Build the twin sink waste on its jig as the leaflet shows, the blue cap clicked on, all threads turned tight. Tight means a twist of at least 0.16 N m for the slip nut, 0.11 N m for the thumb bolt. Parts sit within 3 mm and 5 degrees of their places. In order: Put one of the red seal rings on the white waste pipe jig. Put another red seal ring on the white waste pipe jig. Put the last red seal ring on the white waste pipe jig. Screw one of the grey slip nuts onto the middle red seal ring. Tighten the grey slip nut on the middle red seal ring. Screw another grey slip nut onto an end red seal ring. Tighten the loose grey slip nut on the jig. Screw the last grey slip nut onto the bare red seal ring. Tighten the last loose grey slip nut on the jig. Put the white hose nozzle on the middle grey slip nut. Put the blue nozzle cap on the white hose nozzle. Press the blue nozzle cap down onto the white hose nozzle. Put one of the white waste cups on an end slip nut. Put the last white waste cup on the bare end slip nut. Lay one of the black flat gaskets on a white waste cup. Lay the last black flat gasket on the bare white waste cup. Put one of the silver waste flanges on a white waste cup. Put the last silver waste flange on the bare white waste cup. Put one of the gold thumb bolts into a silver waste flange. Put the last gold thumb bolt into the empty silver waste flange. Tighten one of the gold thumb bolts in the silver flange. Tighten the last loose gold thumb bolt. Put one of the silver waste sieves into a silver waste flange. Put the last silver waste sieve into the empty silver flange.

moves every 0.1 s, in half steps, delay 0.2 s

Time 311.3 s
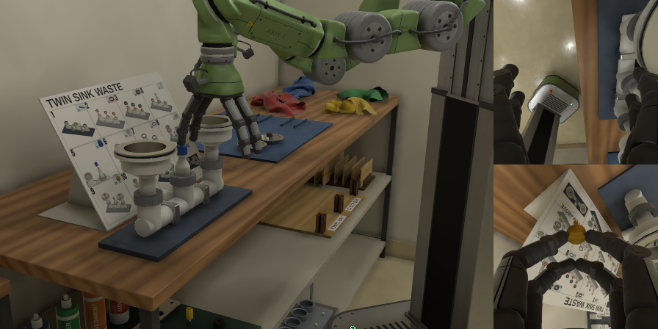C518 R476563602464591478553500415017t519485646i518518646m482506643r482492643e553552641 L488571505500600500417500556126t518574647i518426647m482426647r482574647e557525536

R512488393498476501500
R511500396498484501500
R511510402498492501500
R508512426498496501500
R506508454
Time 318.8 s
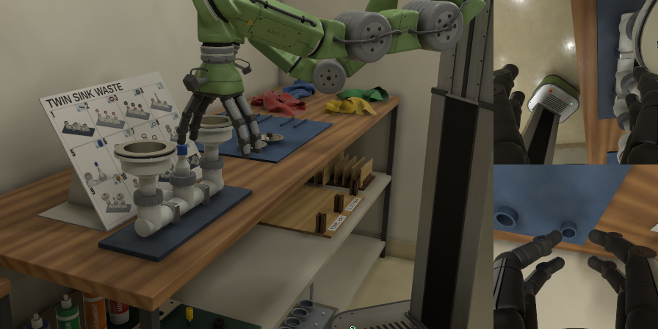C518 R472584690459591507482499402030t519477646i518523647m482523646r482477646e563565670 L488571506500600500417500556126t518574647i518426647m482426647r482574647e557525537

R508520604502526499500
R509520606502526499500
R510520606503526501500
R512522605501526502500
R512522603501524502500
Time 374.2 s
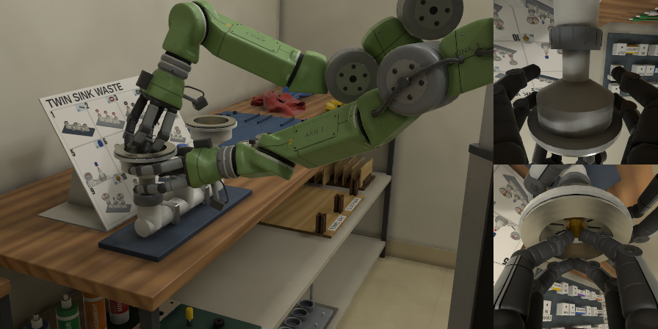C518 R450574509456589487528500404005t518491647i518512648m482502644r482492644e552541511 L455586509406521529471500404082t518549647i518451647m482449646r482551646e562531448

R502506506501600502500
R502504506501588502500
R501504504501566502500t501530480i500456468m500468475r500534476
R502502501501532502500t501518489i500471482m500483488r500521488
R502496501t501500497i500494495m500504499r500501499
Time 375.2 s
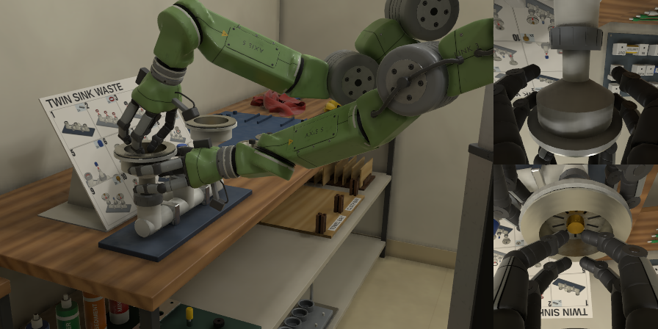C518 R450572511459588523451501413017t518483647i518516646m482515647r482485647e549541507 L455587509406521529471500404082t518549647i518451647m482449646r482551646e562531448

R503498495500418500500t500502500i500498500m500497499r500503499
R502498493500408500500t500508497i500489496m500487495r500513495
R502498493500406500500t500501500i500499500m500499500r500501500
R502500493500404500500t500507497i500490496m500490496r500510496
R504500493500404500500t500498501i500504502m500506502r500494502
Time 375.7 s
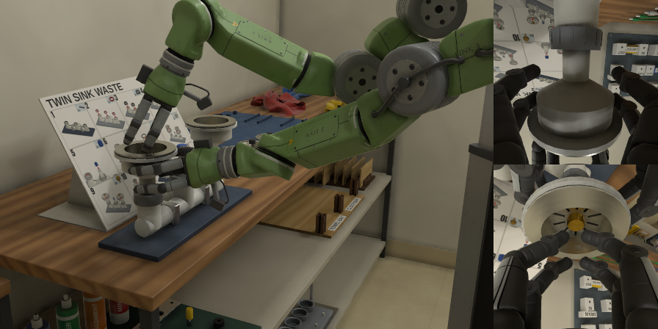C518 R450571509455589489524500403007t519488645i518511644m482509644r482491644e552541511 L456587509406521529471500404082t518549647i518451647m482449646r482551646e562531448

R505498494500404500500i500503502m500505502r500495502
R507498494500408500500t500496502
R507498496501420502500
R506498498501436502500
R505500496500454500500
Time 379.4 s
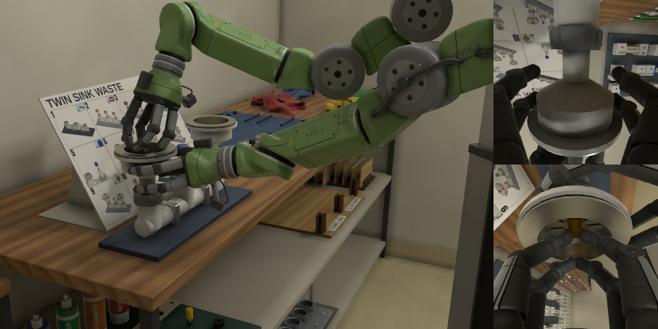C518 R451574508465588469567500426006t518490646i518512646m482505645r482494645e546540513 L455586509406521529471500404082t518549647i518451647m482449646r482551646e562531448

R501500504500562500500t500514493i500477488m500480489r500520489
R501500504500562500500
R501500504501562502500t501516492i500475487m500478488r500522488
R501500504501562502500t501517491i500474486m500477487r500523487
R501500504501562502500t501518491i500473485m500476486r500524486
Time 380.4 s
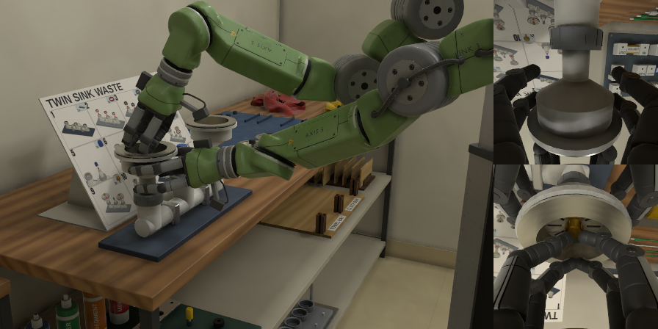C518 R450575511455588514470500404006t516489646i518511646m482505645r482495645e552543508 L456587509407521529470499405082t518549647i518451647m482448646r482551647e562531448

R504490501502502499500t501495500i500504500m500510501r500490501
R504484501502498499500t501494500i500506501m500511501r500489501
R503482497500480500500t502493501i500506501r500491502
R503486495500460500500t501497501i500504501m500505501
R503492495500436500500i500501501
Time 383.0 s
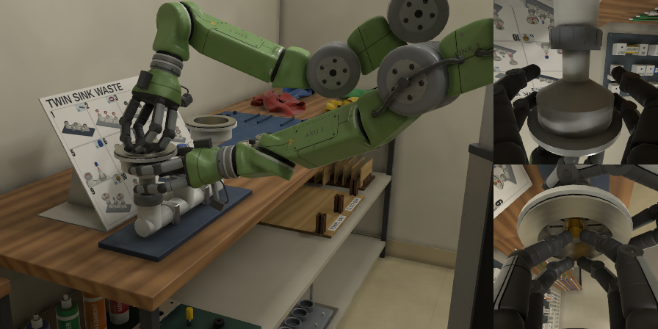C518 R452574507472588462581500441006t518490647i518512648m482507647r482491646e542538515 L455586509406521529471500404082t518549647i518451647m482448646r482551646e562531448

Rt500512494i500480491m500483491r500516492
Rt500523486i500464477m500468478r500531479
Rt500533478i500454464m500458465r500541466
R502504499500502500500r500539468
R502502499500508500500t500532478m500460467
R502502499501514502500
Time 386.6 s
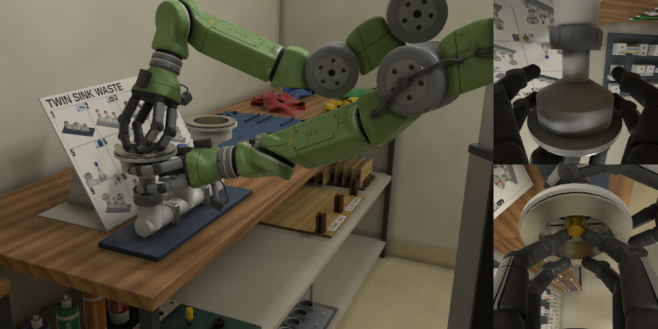C518 R451574507472588462581500441014t519485647i518515647m482515646r482486646e542538515 L455587509406521529471500404082t518549647i518451647m482448646r482551647e562531448

Rt500505500i500499500m500496500
Rt500500499m500496500r500504500
Rm500496500r500504500
Rm500496500r500504500
Rm500496500r500504500
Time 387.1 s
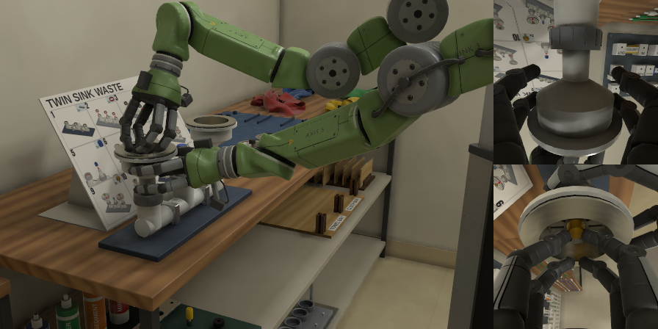C518 R452575507472588462581500441012t518487647i518514647m482510646r482492646e542538515 L455586509406521529471500404082t518549647i518451647m482448646r482551647e562531448

Rm500495500
R502500499500502500500t500506498i500491496m500492496r500508496
R502500499500508500500m500493496
R502500499501516502500t500506498i500491497m500493496r500508496
R502500499501528502500i500490497m500492496r500509496
R500500500500542500500t500504499i500489497m500490496r500510496
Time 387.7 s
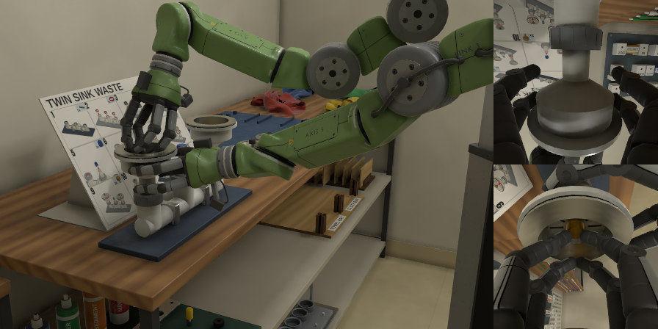C518 R451575507471588464578500437007t518490645i518512646m482507646r482495646e543539515 L455586509406521529471500404082t518549647i518451647m482448646r482551647e562531448

R499502502500556500500t500506498i500488496m500489495r500511495
R499502502501564502500i500487494m500488494r500512494
R501502502501568502500t501507497i500486494m500486494r500513494
R499502504500566500500t501508496i500485493m500485493r500515492
R499502504500554500500t501510495i500483493m500484492r500516492
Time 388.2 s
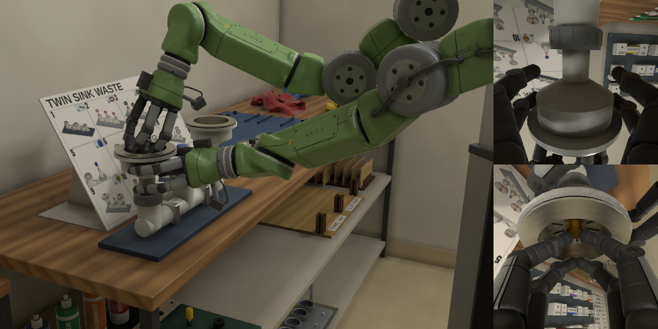C518 R451574508458588481542500409006t517489646i518512646m482507646r482495646e551542511 L455586509406521529471500404082t518549647i518451647m482448646r482551647e562531448

R501502502501540502500
R502500501501524502500t501506497i500488495m500490495r500510495
R502498501t501499500i500498499m500501499r500498499
R502492501t501495501i500504501m500509501r500489501
R502484501500496500500t501494501i500506501m500510501r500489501
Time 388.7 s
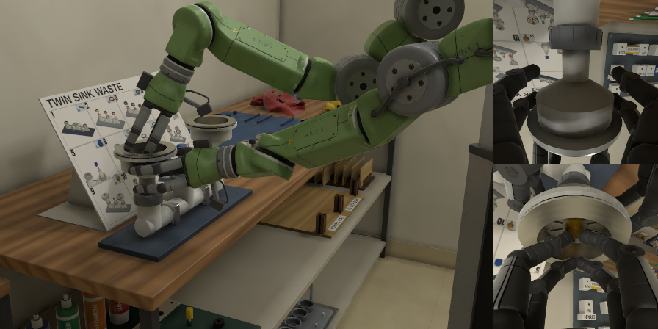C518 R450574509453588497506500400006t517489646i518511646m482507646r482495646e553543510 L455587509407521529470500404082t518549647i518451647m482448646r482551647e562531448

R503482497500476500500m500508501
R503486495501454502500t500500501i500501500m500502500r500498500
R503492495500442500500t500502500
R503498495500438500500i500498500
R505500494500430500500
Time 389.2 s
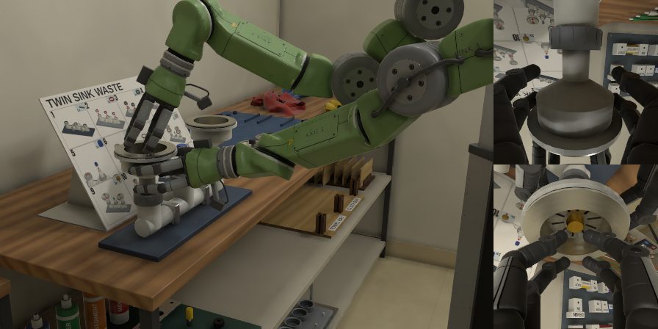C518 R451572509455588487529501404016t518484647i518516647m482516647r482485647e551542511 L455586509406521529471500404082t518549647i518451647m482448646r482551647e562531448

R505500494500424500500
R505500496500438500500
R503500497501462502500
R503500497501482502500
R504500499500494500500
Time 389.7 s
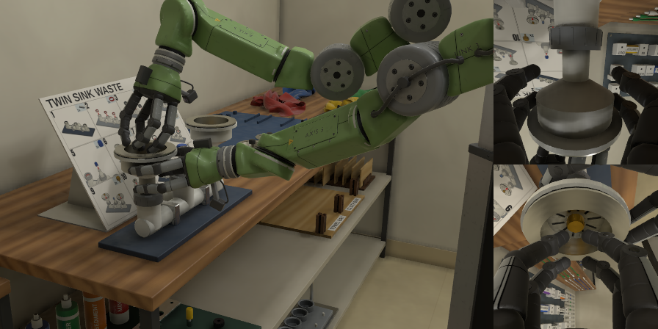C518 R451572507470588464577500436013t518486647i518515647m482515646r482485646e542538515 L455587509406521529471500404082t518549647i518451647m482448646r482551647e562531448

hold
hold
R504492499500482500500 Lt500504500i500496500m500539495r500462495
R506486498500458500500 Lt500510499i500490499m500534498r500467498
R505484496502436499500 Lt500510500i500490500m500531500r500470500
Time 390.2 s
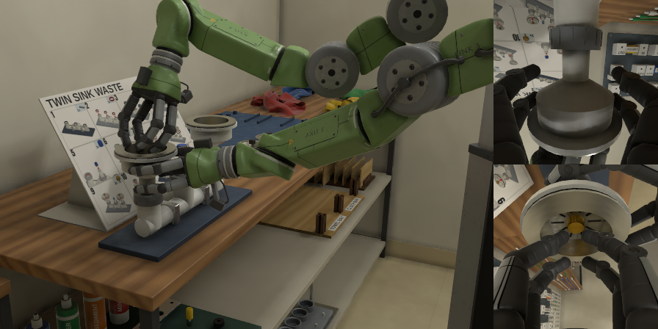C518 R452572507473588462581500442013t518486647i518515647m482515646r482485646e541537516 L455586509406521529471500404082t518549647i518451647m482448646r482551647e562531448

R507482496502420499500 Lt500507500m500530500r500471500
R508478498500408500500 Lm500528500r500473500
R508478498500400500500 L503500497m500527500r500474500
R508478500500398500500 L515500493m500525500r500476500
R510478499500398500500 L529500491m500524500r500478500
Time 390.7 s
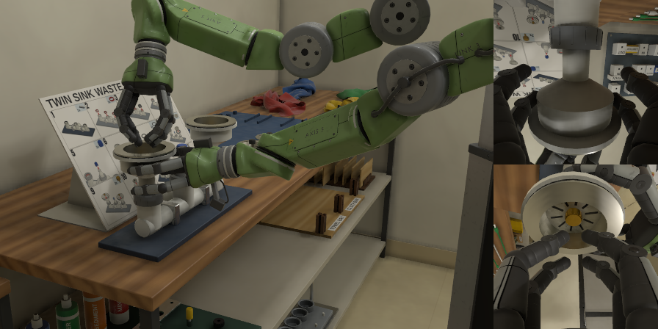C518 R454568507504588454600500507013t518486647i518515647m482515646r482485646e524523519 L456586509406521529471500404104t518560647i518440647m482448648r482552648e563531448

R511480501500398500500 L554500484m500522500r500479500
R511482501500400500500 L578502474m500521499r500481499
R513486500500410500500 L593500470m500518499r500483499
R513492500500424500500 L588494473m500505499r500496499
R507500502501444502500 L565496480m500481500r500518500
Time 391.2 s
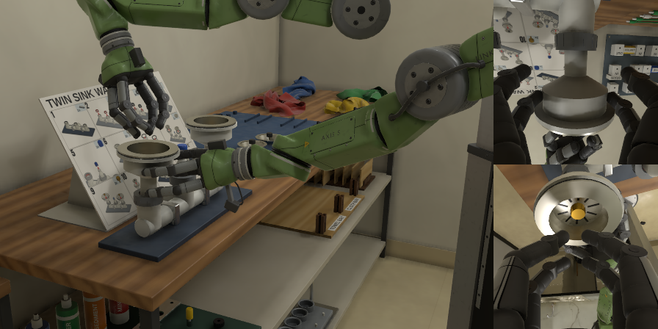C518 R455563508540588475553500585013t518486647i518515647m482515646r482485646e507499515 L467587505407522529471500404104t518560647i518440647m482462649r482538649e575532440

R501502504501464502500 L539498490m500476499r500523499e527506479
R499504502500482500500 L516500497m500480498r500519498
Lr500510498
L502498499r500505499
L504496499
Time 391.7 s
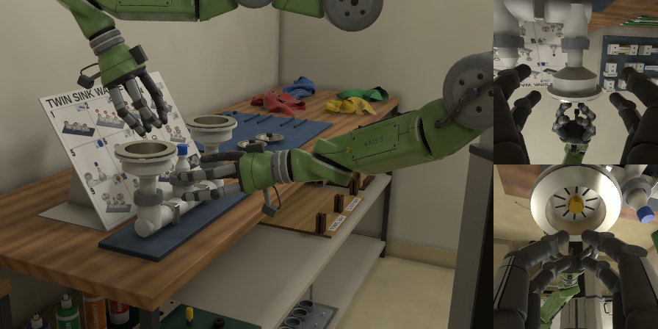C518 R456563509546588491518500598013t518486647i518515647m482515646r482485646e504499512 L479587502406521529471500404104t518560647i518440647m482443647r482557647e581533435

Lm500499500
hold
B498498500
B492492500
B482482500
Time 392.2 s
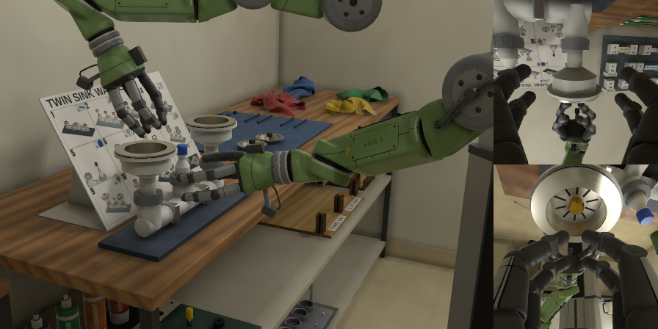C518 R457563509546588491519500598013t518486647i518515647m482515646r482485646e505499512 L479587502406521529471500404104t518560647i518440647m482440647r482560647e581533435

B473473500
R510496514 B466465500
B461460500
B457456501
B455455501
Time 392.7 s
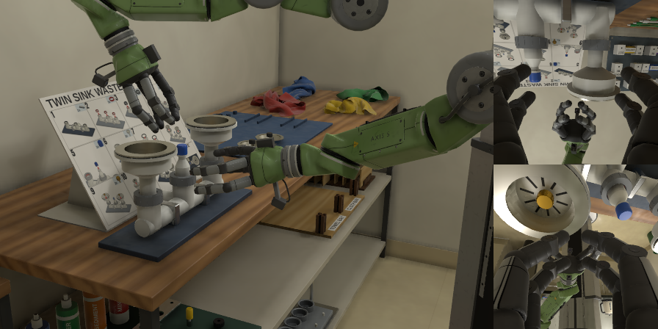C518 R465563525546588492519500598013t518486647i518515647m482515646r482485646e515499531 L487586518406520529471500404104t518560647i518440647m482440647r482560647e591533454

B456456500
B459459500
B464464500
B470470500
B478478500
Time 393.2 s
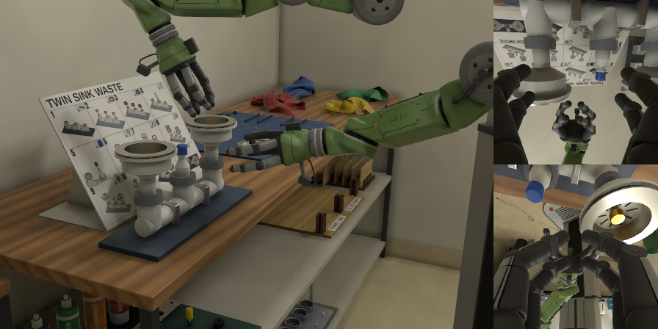C518 R479563555546588491518500598013t518486647i518515647m482515646r482485646e529499560 L502587548406521528471500404104t518560647i518440647m482440647r482560647e606533483

B487486500
hold
hold
hold
hold
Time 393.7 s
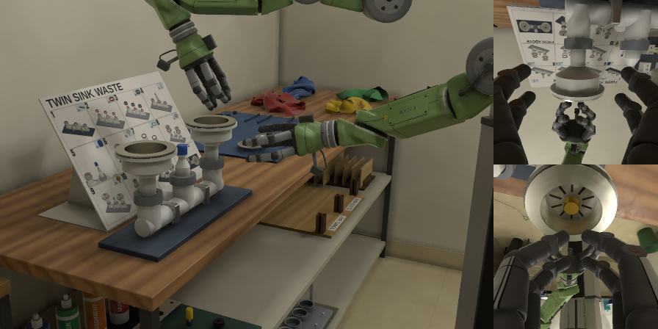C518 R485563566546589491519500598013t518486647i518515647m482515646r482485646e533499568 L508586559406521528471499404104t518560647i518440647m482440647r482560647e610533491

hold
hold
hold
hold
hold
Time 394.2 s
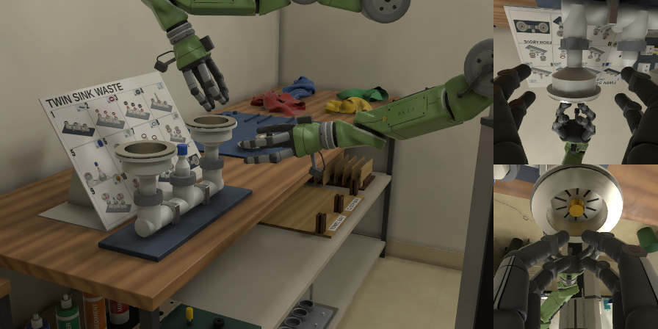C518 R485563566546588491518500598013t518486647i518515647m482515646r482485646e533499568 L507587558406521528471500404104t518560647i518440647m482440647r482560647e609533491

hold
R503510497 L490498501t500498500i500501500m500502500r500499500
R503522497 L477498507t500499500m500501500
R502528499 L462498511
R501526498500496500500 L448498515
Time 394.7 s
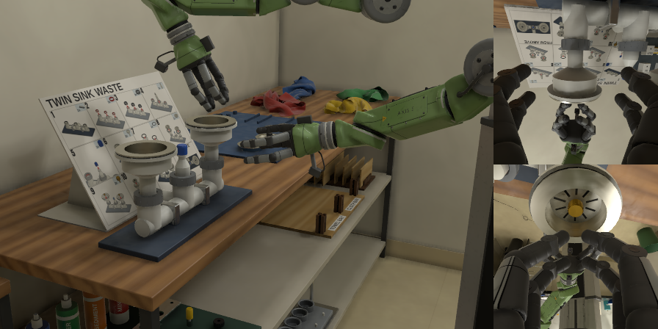C518 R484564565546588491518500598013t518486647i518515647m482515646r482485646e533500568 L506587558406521528471500404103t518559647i518440647m482440647r482560647e609533492

R502518499500480500500 L442498515
R502508499501462502500 L445498512
R502502499501454502500 L449498511
R504502499500454500500 L453498512t500498500i500502500m500503500r500497500
R504502501500464500500 L464496511t500492500i500508500m500508500r500492500
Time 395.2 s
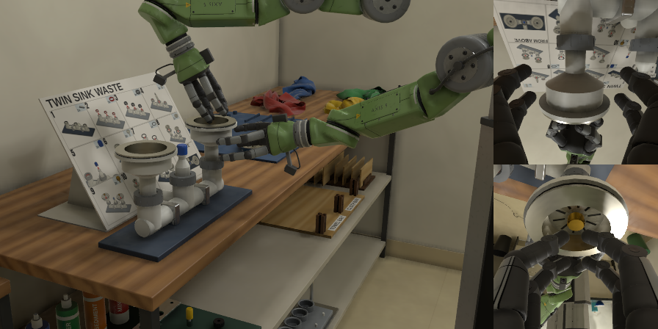C518 R484570566547588500499500600013t518486647i518515647m482515646r482485646e532503565 L491587563406520528471500404102t518559647i518441647m482441647r482559647e596532501

R505502503500474500500e503512489 L478496509t500498500i500502500m500502500r500498500e481492512
R504500501500486500500 L490498503t500496501i500507501m500507501r500493501
R504500499 Lt500494501i500512501m500513501r500488501
Lt500490501i500516501m500518501r500483501
Lt500492500
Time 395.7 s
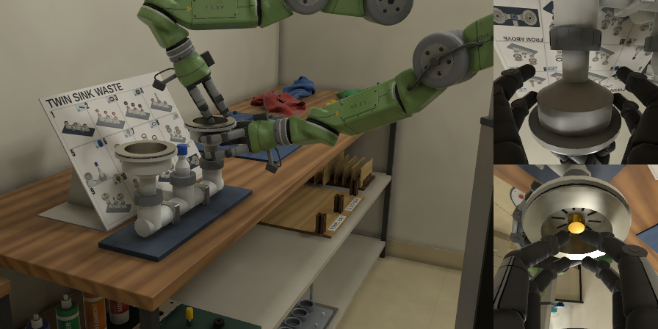C518 R484571566545588512474500597013t518486647i518515647m482515646r482485646e532504563 L483587565406521528471500404091t518554647i518447647m482446647r482554647e591532504

hold
hold
Lr500485500
Lt500505499i500490498m500504499r500496499
Lm500505499
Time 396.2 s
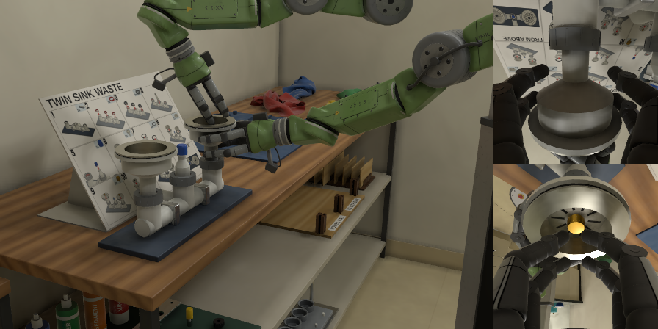C518 R484571566545588512475500597013t518486647i518515647m482515646r482485646e532504563 L483587565406521528471500404067t518544648i518461648m482447647r482553647e591531504

Li500491499m500506499r500495499
R504496499 Lm500507500r500493500
L502496501m500508500r500492500
Lm500509500
Lm500510501r500491500
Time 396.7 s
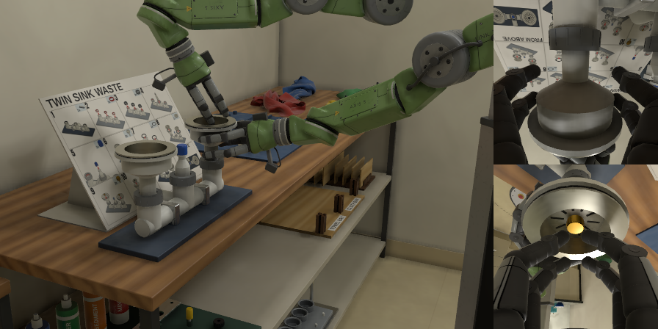C518 R484571566545588512475500597013t518486647i518515647m482515646r482485646e532504563 L483587565406521528471500404082t518549647i518451647m482447646r482553646e590531504

L504498499m500510501r500490500
Lm500511501r500489500
R506500500 Lm500512501r500488501
R506506500
R504510501 Lm500513500r500487500
R504510501501498502500 Lm500514500r500486500
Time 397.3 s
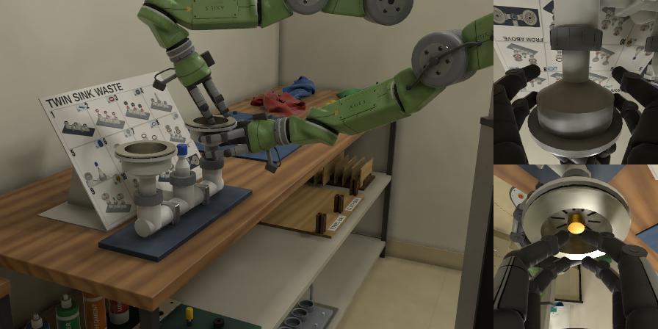C518 R484572566545588512475500597013t518486647i518515647m482515646r482485646e533504563 L483587565406521528471500404082t518549647i518451647m482447646r482553646e590531504

R504506499t500505500i500495500m500495500r500505500 Lr500485500
Lm500515500
Rt500499500i500500499 Lm500516500r500484500
R504502499t500499499i500500499m500495500r500505500 Lr500483500
Rm500495500r500505500 Lm500517500r500482500
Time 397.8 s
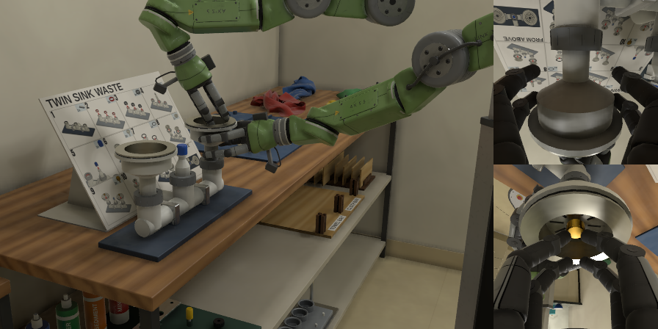C518 R484573567544589512474500597011t518487647i518514647m482511646r482490646e533506563 L483587565406521528471500404082t518549647i518451647m482448646r482553646e590531504

Rm500495500r500505500 Lm500518500
Rt500506498i500492497m500493497r500507497 Lr500481500
Ri500491497m500493496r500507496 Lm500519500r500480500
R506500498500506500500t500506498i500491497m500493496r500507496 Lm500520500r500479500
R506500498499514498500m500493496r500507496
R505502496499530498500t500505498i500491496m500491496r500509496 Lm500521500r500478500
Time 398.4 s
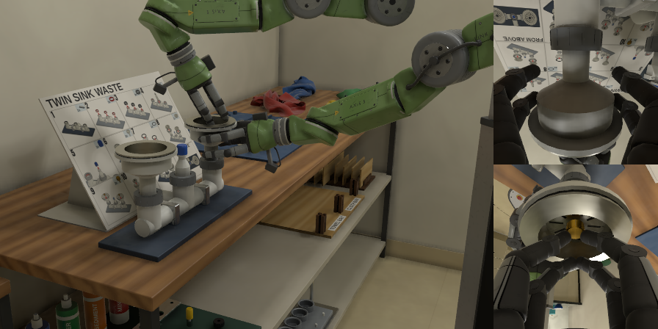C518 R484574567544589512474500597007t518489645i518512646m482506646r482494646e533506563 L483587565406521528471500404082t518549647i518451647m482448646r482553646e590531504

R503502495500552500500i500490496m500490496r500510496 Lm500521499r500477499
R504502493500576500500t501507498i500488496m500489495r500511495 Lm500522499
R504502493500598500500t501507497i500487495m500488494r500512494e514524540 Lm500522499r500476499
R502502493500612500500t501508496i500486494m500487493r500513493e531526541 Lm500523499r500475499
R502502493498616499500t501509496i500484493m500485493r500515493e549538538 Lr500474499
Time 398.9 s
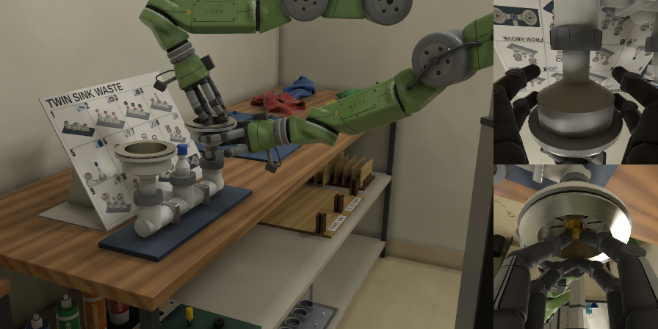C518 R484574565545589490521500598007t518490646i518512646m482506646r482494646e534509569 L483587565406521528471500404082t518549647i518451647m482448646r482553646e590531504

R500502494498616499500i500483492m500484492r500516492 Lm500524499
R496502495500616500500t500511495i500482492m500483491r500517491 Lr500473498
R496502495500616500500t500512495i500481491m500482491r500518491 Lr500472498
R497502497498616501500t500513494i500479490m500481490r500519490e585584498 Lm500525498e498498501
R496502499498614501500i500478490m500480489r500520489 Lm500526498r500471498
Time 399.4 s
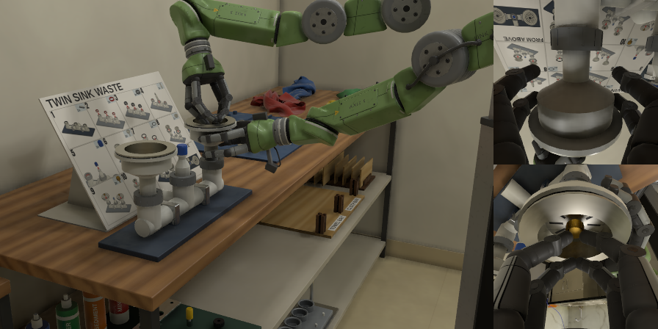C518 R482574563513589456596500529006t518490645i518512646m482506645r482495645e552528575 L483587565406521528471500404082t518549647i518451647m482448646r482553646e590531504

R496502501498610501500t501514493i500477489m500479488r500521488
R497502503498608501500t501515492i500476487m500477487r500522487 Lm500527498r500470497
R497502503498612501500t501516492i500475487m500476486r500523486 Lm500528498r500470497
R499502504498616501500t500517491i500473485m500475485r500525485 Lr500470497
R500502506498616501500 Lm500529498r500469497
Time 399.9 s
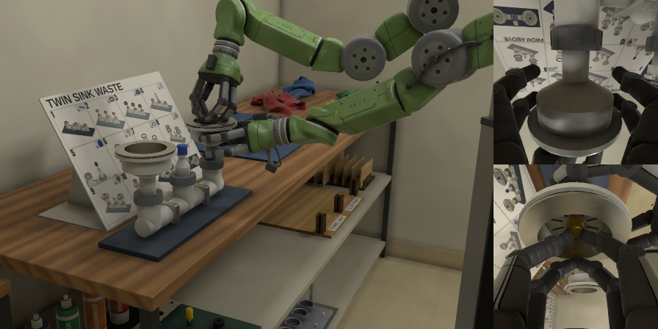C518 R479574564468589466574501433006t518490645i518512646m482505645r482495645e573542570 L483587565406521528471499404082t518549647i518451647m482448646r482552646e590531505

R502502506498616501500t500518491i500471484m500473484r500527484 Lm500530498
R502502506500616500500t501519490i500470483m500472483r500528483 Lm500531497r500468496
R504502505500616500500t501520489i500469482m500471482r500529482
R506502507500616500500i500468481m500470481r500530481 Lm500532497
R508502506501616502500t500521488i500467480m500469480r500530480 Lr500467496
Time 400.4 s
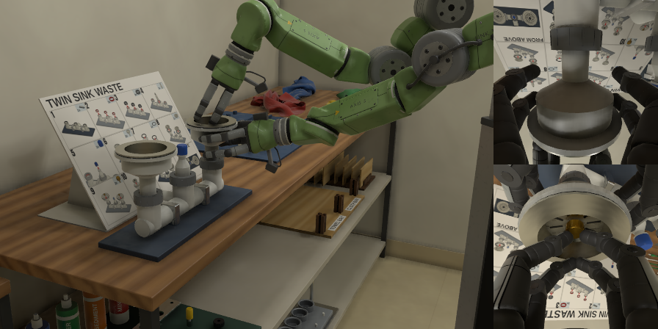C518 R478574567455588511476500403006t518490645i518512646m482505645r482495645e578545564 L483587565406521528471499404082t518549647i518451647m482448646r482551646e590531505

R507502504501616502500t500522488i500466479m500469479r500531479 Lm500533497
R509502502500616500500t500523487i500465478m500468478r500532478 Lm500534496r500466496
R511502501500616500500i500464477m500467477r500533477
R511502501500616500500t501524486i500463476m500466476r500534476 Lm500535496
R510502499500616500500t501525485i500462475m500465474r500535474e414428492 Lr500465496
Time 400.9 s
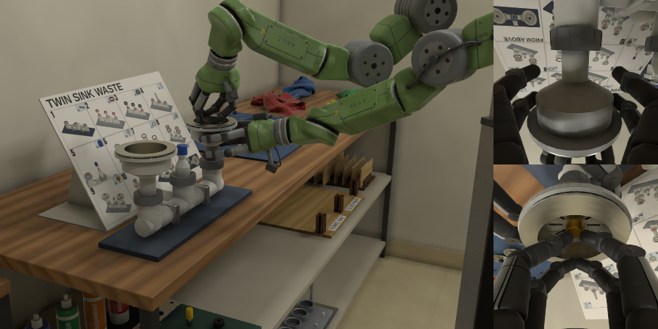C518 R480574569488588545403500475006t518490645i518512646m482505645r482495645e558537557 L483587565406521528471499404082t518549647i518451647m482448646r482551646e590531505

R510502497500610500500t501526484i500461473m500464473r500536473e451454498 Lm500536495r500465495e500502500
R509502495500596500500 Lm500537495r500464495
R509500495499574498500t500525485i500462474m500465474r500535474
R508498498499538498500t500515491i500474485m500478486r500522486 Lm500537495r500463495
R504494499t500501499i500493497m500500498r500500498 Lm500538495
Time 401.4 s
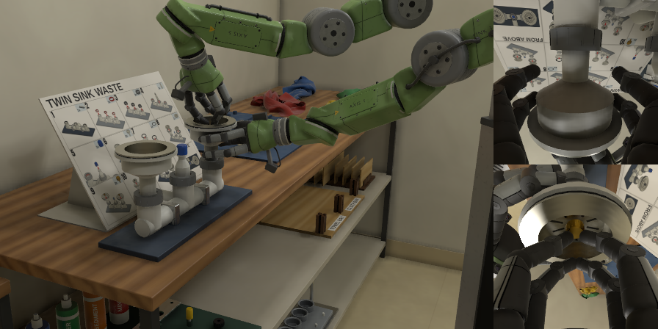C518 R483574568531588536425500566006t518490645i518512646m482505645r482495645e540518558 L483587565406521528471500404082t518549647i518451647m482448646r482552646e590531504

R503488497t500494501i500504500m500511501r500489501 Lr500462495
R505482496501490502500t500493502i500505501m500511502r500489502 Lm500539494r500462494
R504482499501470502500i500506501
R501486502500446500500i500503501 Lm500540494r500461494
R498492501500422500500r500498500e550526491 Le498502501
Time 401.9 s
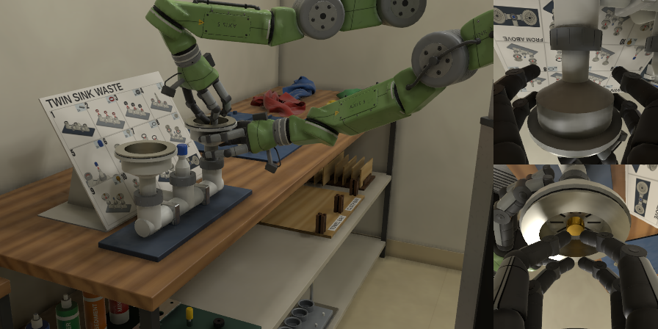C518 R484572568532588534428499569015t518485646i518515646m482514646r482486646e541516558 L483587565406521528471500404082t518549647i518451647m482448646r482552646e590531504

R498496501500404500500t500502499i500498499m500498499r500502499 Lm500541494
R498498501500392500500t500507498i500492497m500491497r500509497 Lr500460494
R496498501502386499500t500502499i500498499m500498499r500501499
R496500499502384499500t500506498i500490497m500491497r500509497 Lm500542494
R495500497500386500500t500498501i500502502m500503502r500497502 Lr500459494
